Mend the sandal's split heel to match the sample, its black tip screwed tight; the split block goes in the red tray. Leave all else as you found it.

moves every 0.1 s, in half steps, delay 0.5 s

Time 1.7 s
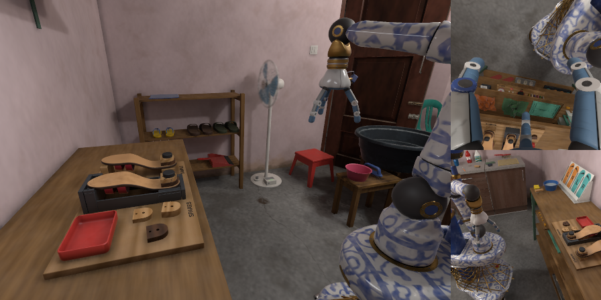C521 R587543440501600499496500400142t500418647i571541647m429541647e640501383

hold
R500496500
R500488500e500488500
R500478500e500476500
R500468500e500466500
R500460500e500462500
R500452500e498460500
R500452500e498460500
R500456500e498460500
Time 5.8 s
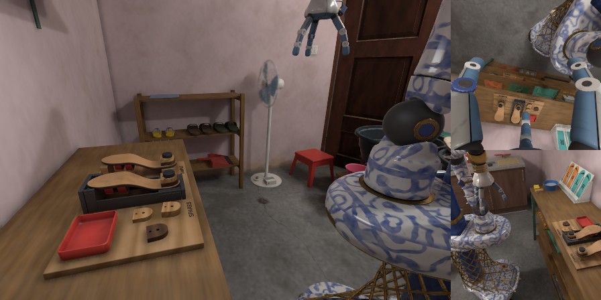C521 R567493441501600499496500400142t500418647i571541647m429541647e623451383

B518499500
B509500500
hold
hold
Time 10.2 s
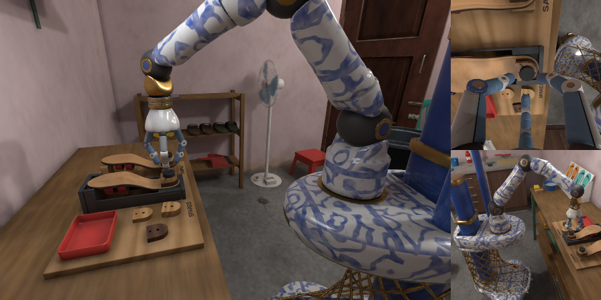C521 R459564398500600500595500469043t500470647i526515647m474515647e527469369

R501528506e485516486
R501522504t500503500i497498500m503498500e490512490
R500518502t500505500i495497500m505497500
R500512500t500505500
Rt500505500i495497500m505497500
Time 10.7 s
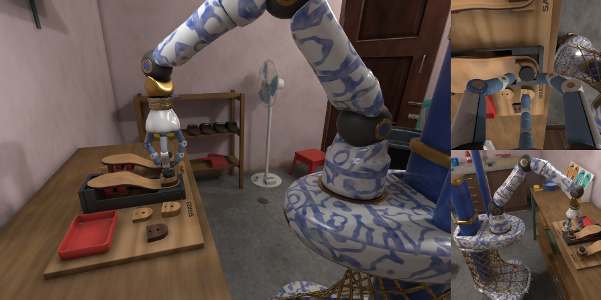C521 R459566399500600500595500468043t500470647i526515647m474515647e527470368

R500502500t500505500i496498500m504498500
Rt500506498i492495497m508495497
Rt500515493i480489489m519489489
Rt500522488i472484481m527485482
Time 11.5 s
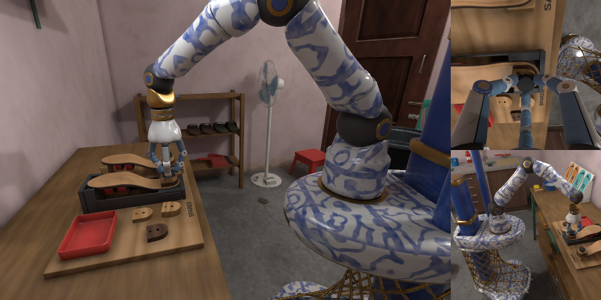C521 R459572400500600500595500469030t500477647i520512647m481511647e524473366

R500508500502392498500t500498501i497498499m503499499
R500508500502388500500
R500508500500388500500
R500508500500388498500
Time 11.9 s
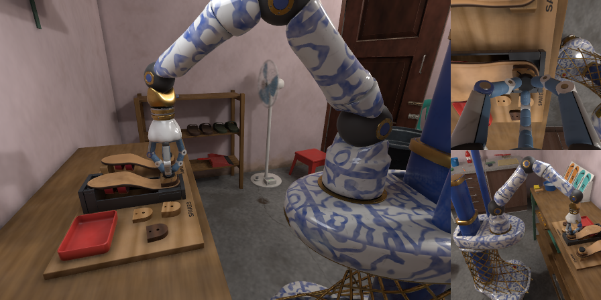C521 R459571400500600500596500473020t500483643i516510645m484508645e524473367

R498508498500386498500
R500508498500388500500
R500506498500390500500
R500506498500386500500
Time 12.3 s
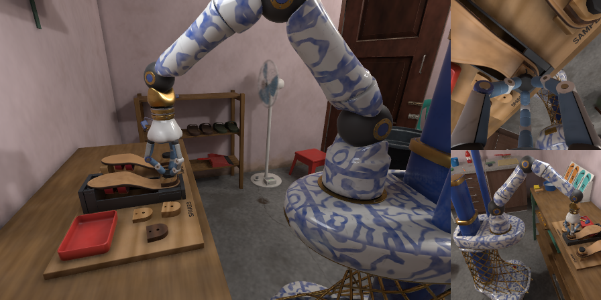C521 R459571400500600501588500547021t500483644i516510645m483508645e526470372

R500506498500386500500
R502506498500388500500
R502506500502388500500
R502506500502388500500
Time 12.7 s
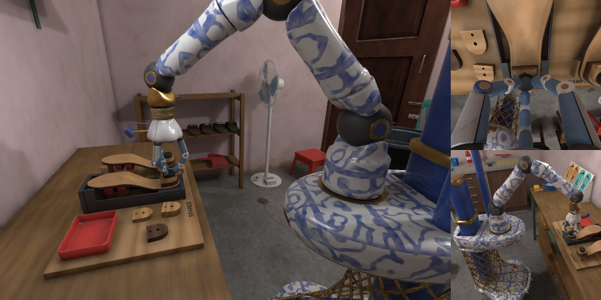C521 R459571400500600500523500597021t500483644i516510645m483508645e527469378

R502506500500388498500
R500506500500388498500
R500506500500388500500
R502506500500396500500
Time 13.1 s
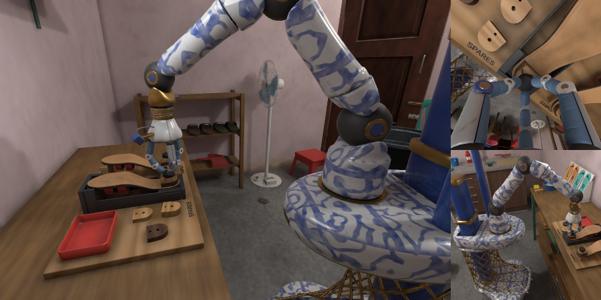C521 R459571400500600500441500581021t500483643i516510645m483508645e528468384

R502506500500434500500
hold
hold
hold
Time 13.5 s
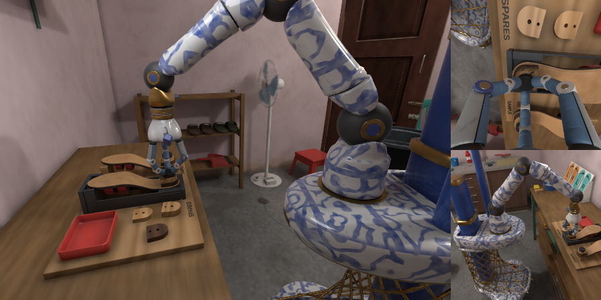C521 R459571400500600500400500509021t500483644i516510645m483508645e529468390

R500506502502454500500
R501506504502408500500
R501506504500392498500
R501506504500392498500
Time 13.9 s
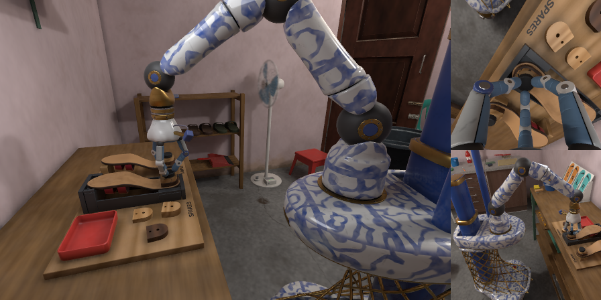C521 R459571400500600500408500460021t500483644i516510645m483508645e529468393

R501506504502394500500
R501506504502394502500
R501506504500390500500
R501506504500392500500
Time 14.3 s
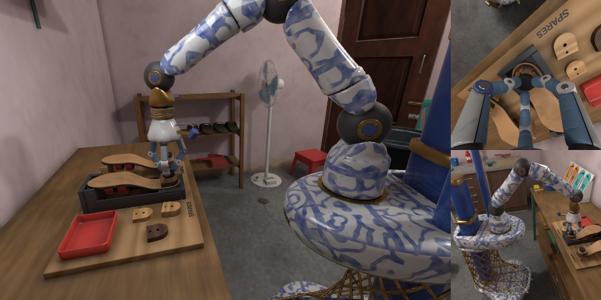C521 R459571400500600500427500432021t500483644i516510645m483508645e530468395

R499506504502392500500
R499506504502392500500
R499506506502392500500
R499506506500392500500
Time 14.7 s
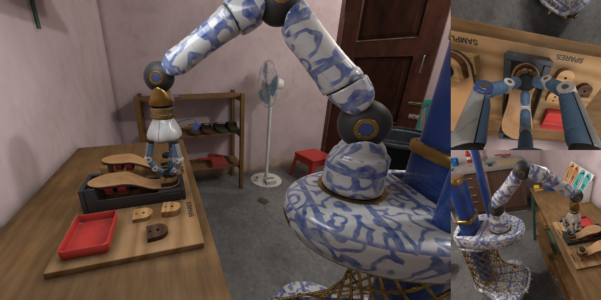C521 R459572400500600500500500400021t500482644i516511645m483508645e530469401

R499506504500392500500i498496499
R499506504502398500500e501524549
R499506504502438500500
R499506504500480500500
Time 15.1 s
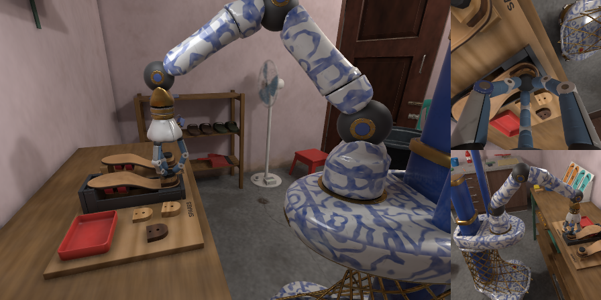C521 R459572400500600500573500432021t500482644i516511645m483508645e531471407

hold
hold
R500502502500502500500t500498501i500498499m504501499e501504508
R502498500500510500500t500493502i505501501m498504501e504504511
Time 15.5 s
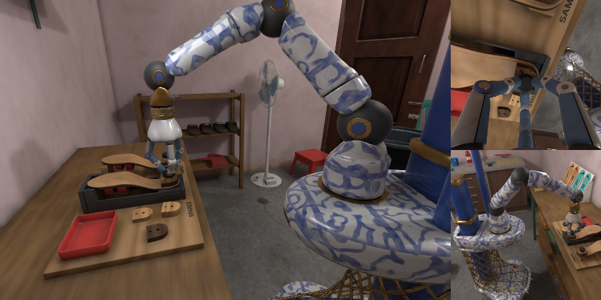C521 R459572400500600500600500506022t500482644i515511645m482508645e531474415

R500498500500548500500t500488503i511505502m492507502e502500502
R500498500500590500500t500488502i512506502m489508502
R500498500500606500500t500492501
R500500500500610500500
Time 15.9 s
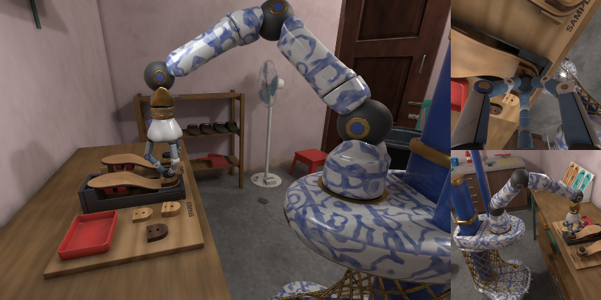C521 R459572400500600500599500515022t500482644i515511645m482508645e531475416

R498500500500610500500i502501500
R500500500498608500500
R500498500498608500500
R500500500500608500500
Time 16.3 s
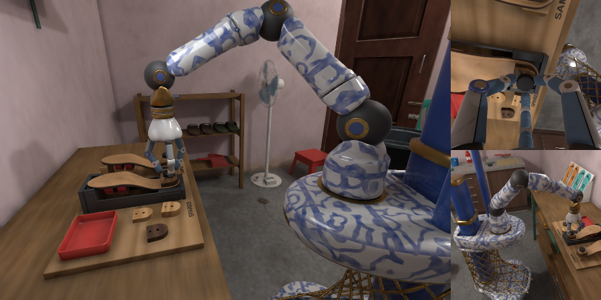C521 R459571400500600500598500478039t500471647i523514646m476513646e532475416

R500500500500608500500
R500500500500610500500
R500498502500610500500
R500500500500608500500
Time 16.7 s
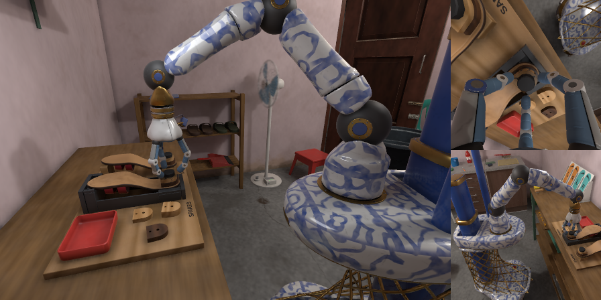C521 R459571400500600500549500413049t500468647i528516646m472516647e531471409

R500500500498608500500
R500500500498610500500
R500500500500608500500
R500500500500608500500
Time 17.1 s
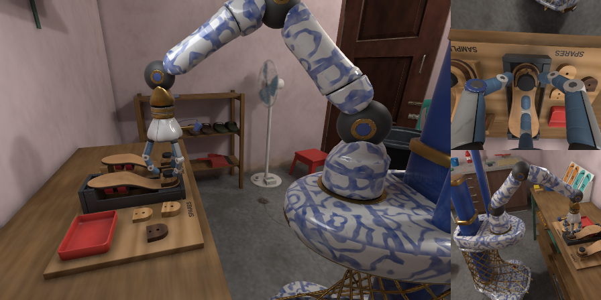C521 R459571400500600500467500405049t500468647i528516646m472516647e531469402

R500500500498610500500
R500500500498608500500
R500500500500608498500
R500500500500608498500
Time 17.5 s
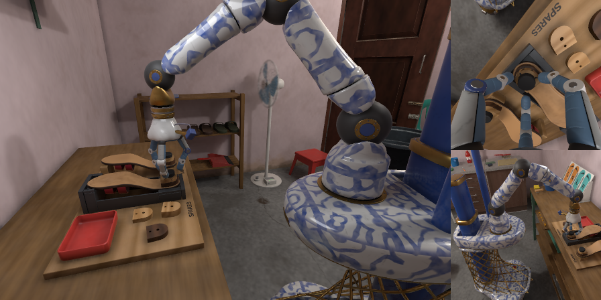C521 R459571400500600500408500461049t500468647i528516646m472516647e530468396

R502500500500608500500
R502500500500608500500
R500500500500610500500
R500500500500610500500
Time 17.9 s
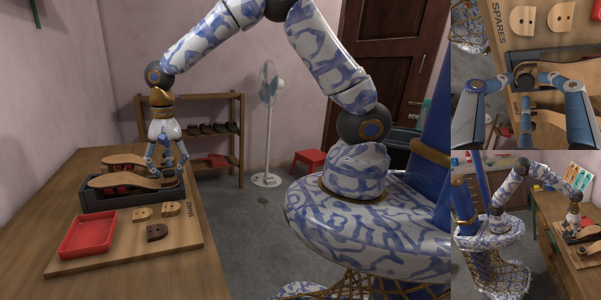C521 R459571400500600500410500543049t500468647i528516646m471516647e529468391

R500500498500608500500
R500500498500608500500
R500500500500608500500
R502500500500608500500t500503500i498499500m503498500
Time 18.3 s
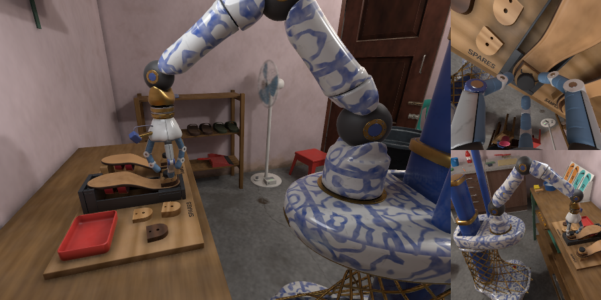C521 R459571400501600500472500596049t500468647i528516646m471516647e528468385

R502500500500608500500t500505498i494497498m506496498
R500500500500608500500t500503500i498499500m502499500
R500502498500610500500t500505500i495497500m505497500
R500506500500602500500t500504501i493496501e489514463
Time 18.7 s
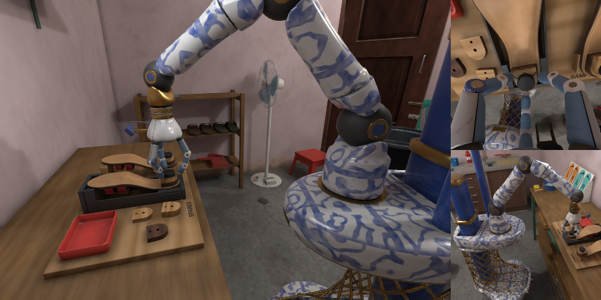C521 R459571400500600500553500585049t500468647i528516646m471516647e527469379

R500504500500562500500t500504500i497498500
Rt500505500i496498500m504498500
R500500500500502500500t500505500i500499500m504498500
R500500500t500508497i490494496m510495496
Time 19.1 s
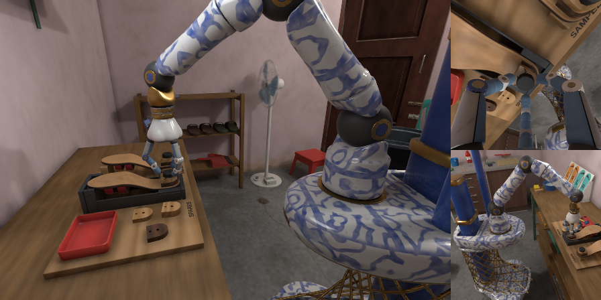C521 R459571400500600500599500517041t500472646i524514646m475514646e526470373

R502500500500492500500t500519490i475486485m523487486
R502502500500450500500t500525486i468482478m529483479
R500504500500406500500t500519490i475486484m522487486
R500506500500386500500t500510495i482489489m517492490
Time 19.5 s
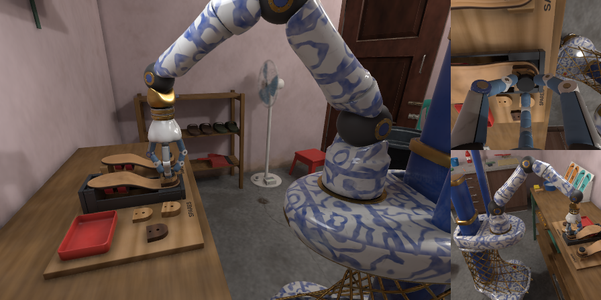C521 R459572400500600500595500468032t500476647i521512646m479512647e525472368

R500506500502382500500t500506498i488491494m513495494
R500506500502382500500t500502500i493495497m507498497
R500506500500382498500t500498501i498498499m502501499
R500506500500382498500
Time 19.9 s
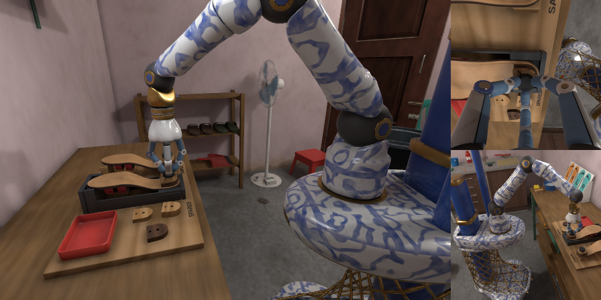C521 R459571400500600500599500484020t500483644i515510645m483508644e525471370

R500506500502380500500
R500506500502380500500m502500500
R500506500500382500500
R500506500500384500500
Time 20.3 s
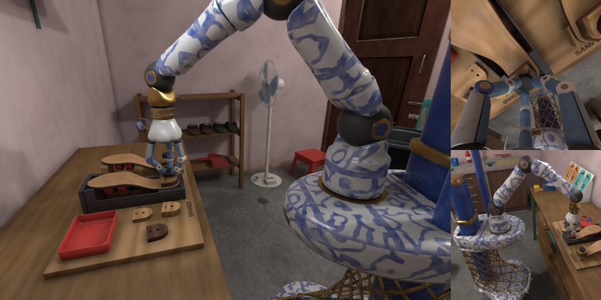C521 R459571400499600501575500566020t500483644i516510645m483508644e527469376

R502506500502382500500
R502506500502382498500
R500506500500382498500
R500506502500382500500
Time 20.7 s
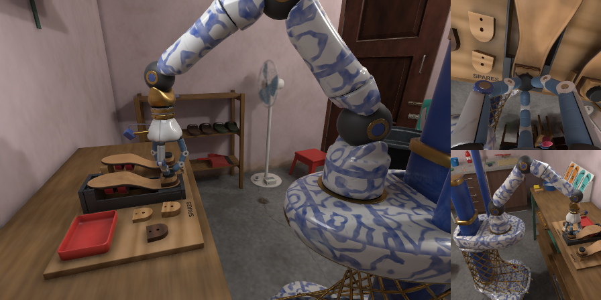C521 R459571400500600501495499600021t500483644i516510645m483508644e528468382

R502506502500380500500
R502506502502382500500
R502506502502384500500
R502506502500382500500
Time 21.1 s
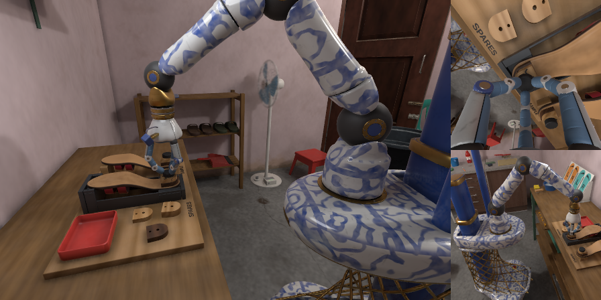C521 R459571400500600501419500559021t500483643i516511645m483508644e529468388

R500506502500380498500
R500506502502380500500
R500506502502382500500
R500506502502382500500
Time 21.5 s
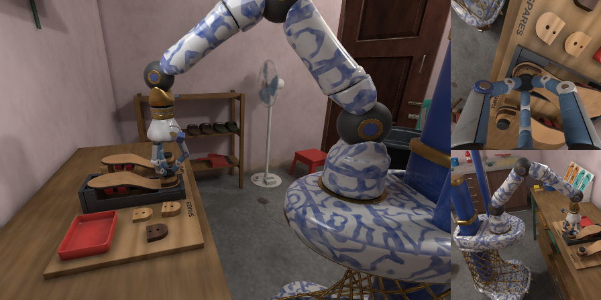C521 R459571400500600500403500474021t500483643i516511645m483508644e529468393

R500506502500382500500
R500506502500382500500
R500506502502382500500
R500506502502382500500
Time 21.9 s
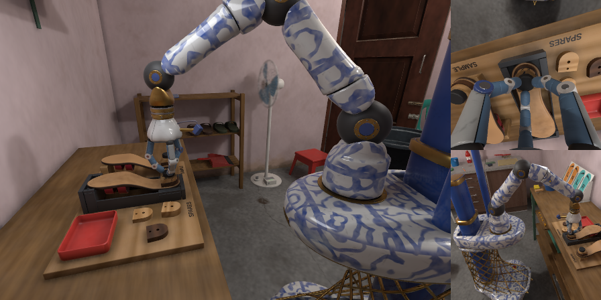C521 R459571400500600500460500408021t500483644i516511645m483508645e530469399

R500506502500384500500
R500506502500382500500
R500506502502390500500e500524543
R498506502502432500500
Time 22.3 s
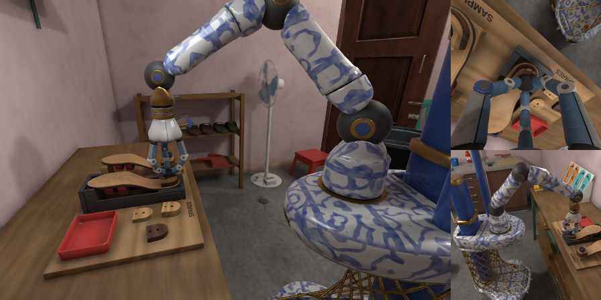C521 R459571400500600500547500412021t500483644i515511645m483508645e531470406

R498506502500476500500
hold
hold
R498502500500502500500
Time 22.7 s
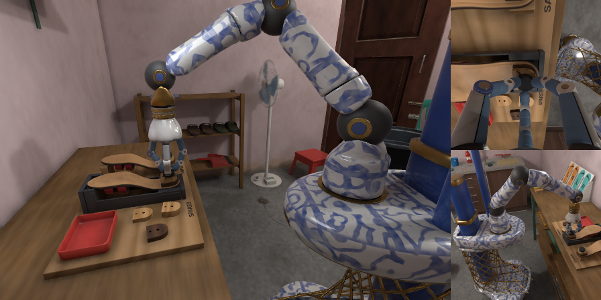C521 R459571400500600500598500481021t500482644i515511645m482508644e531473413

R498498500500512500500t500496501i502499500m500503500
R498498500500552500500t500490502i508503501m494506501
R500498500500592500500t500487502i512506502m490508502
R500498500500612500500t500489502i511506502m490506502
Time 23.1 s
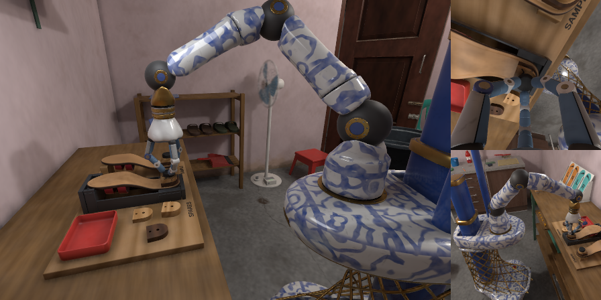C521 R459571400500600500599500511021t500482644i515510644m482507644e532475417

R500500500498616500500
R498500500498616500500
R500500500500614500500
R500498500500616500500
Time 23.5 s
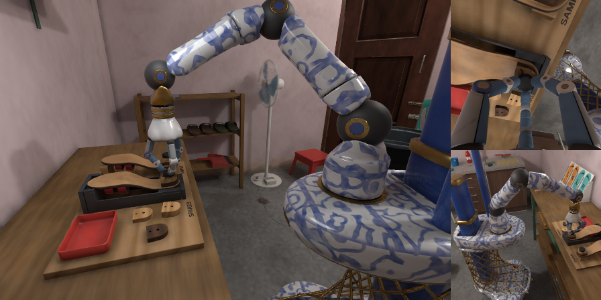C521 R459571400500600500600500493025t500478645i517510645m482510645e532474415

R500500500498616500500
R500500500498614500500
R500500500500616500500
R500500500500616498500
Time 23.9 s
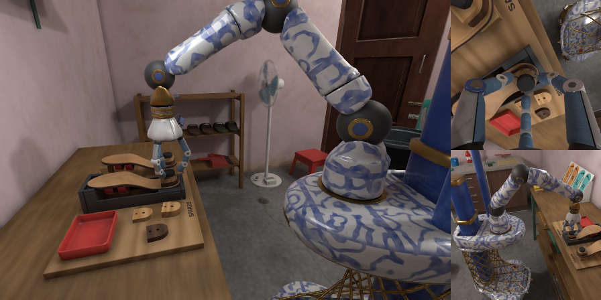C521 R459571400500600500558500419048t500468647i527516647m473516647e531471408

R498500500498614500500
R500500500500614500500
R502498500500616500500
R500500500500616500500
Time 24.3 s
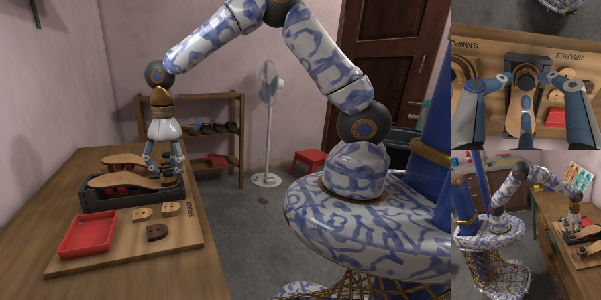C521 R459571400500600500474500404048t500467647i528516647m472516647e531469401

R500500500498616500500
R500500500498614500500
R502500500500614500500
R500500498500616500500
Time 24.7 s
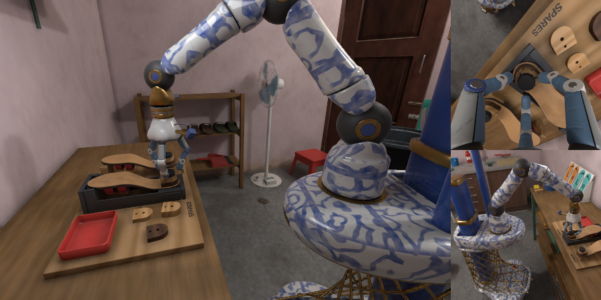C521 R459571400500600500408500460048t500467647i528516647m472516647e530468395

R500500500498616500500
R502500500498614500500
R502500500500614500500
R500500498500616500500e496502480
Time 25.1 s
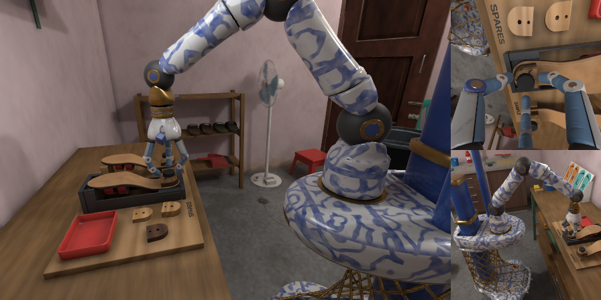C521 R459571400500600500412500547048t500467647i528516647m472516647e529468389

R500500498500616500500
R500500500500614500500
R500500500500614500500t500503500i498499500m502499500
R500500500500616500500t500505498i494496498m506496498
